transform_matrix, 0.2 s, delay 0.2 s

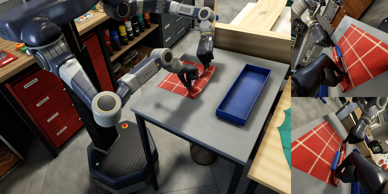R 484 106 40, 30 -8 -95, 25 97 0, 0, tips 13 38 126, 17 52 126, 6 44 65, -10 42 58, -21 41 52. L 509 284 40, 32 -1 -95, 4 100 0, 0, tips 11 -38 125, 17 -51 126, 6 -44 65, -10 -42 58, -22 -41 52. Base. Camera 735 -605 691, -43 60 -68, 87 47 -13
right matrix: -0.919 0.255 0.300 0.484 0.242 0.967 -0.080 0.106 -0.311 -0.001 -0.951 0.040; gripper: 0.000; thumb: 0.013 0.038 0.126; index: 0.017 0.052 0.126; middle: 0.006 0.044 0.065; ring: -0.010 0.042 0.058; little: -0.021 0.041 0.052
left matrix: -0.948 0.043 0.317 0.509 0.041 0.999 -0.013 0.284 -0.317 0.001 -0.948 0.040; gripper: 0.000; thumb: 0.011 -0.038 0.125; index: 0.017 -0.051 0.126; middle: 0.006 -0.044 0.065; ring: -0.010 -0.042 0.058; little: -0.022 -0.041 0.052
base: 0.000 0.000 0.000

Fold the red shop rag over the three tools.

right matrix: -0.922 0.246 0.300 0.475 0.233 0.969 -0.078 0.101 -0.310 -0.002 -0.951 0.039; gripper: 0.024; thumb: 0.015 0.020 0.124; index: 0.015 0.073 0.125; middle: 0.006 0.043 0.073; ring: -0.010 0.041 0.066; little: -0.021 0.040 0.056
left matrix: -0.948 0.034 0.316 0.501 0.033 0.999 -0.011 0.289 -0.316 0.000 -0.949 0.039; gripper: 0.024; thumb: 0.015 -0.021 0.125; index: 0.015 -0.073 0.125; middle: 0.006 -0.044 0.073; ring: -0.010 -0.040 0.066; little: -0.021 -0.040 0.056
